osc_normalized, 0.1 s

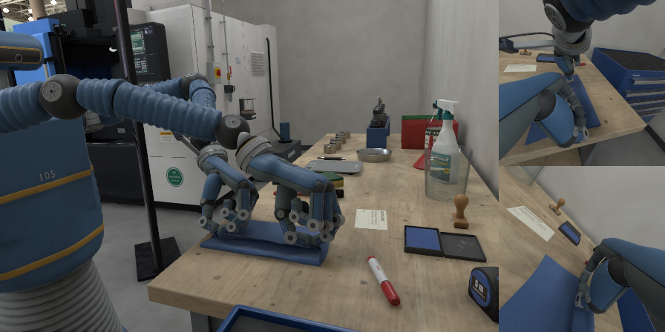R 1014 -37 17, 19 -24 -95, 98 -1 20, 0, tips 30 62 176, 34 84 179, 11 72 101, -19 69 90. L 783 -36 14, 0 -64 -77, -100 1 0, 0, tips 29 -61 177, 34 -86 179, 11 -71 105, -18 -67 94. Camera 1174 -692 368, -40 88 -24, 91 40 -7

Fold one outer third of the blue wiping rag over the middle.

[0.000, 0.000, 0.000, 0.000, 0.000, 0.000, 0.95, 0.000, -0.048, 0.006, -0.007, 0.059, 0.005, 0.000, 0.000, 0.030, -0.002, -0.004, 0.021, 0.000, 0.000, 0.000, 0.000, 0.000, 0.000, 0.92, -0.003, 0.040, 0.002, -0.006, -0.046, 0.002, 0.000, 0.003, 0.027, 0.000, 0.007, 0.026]
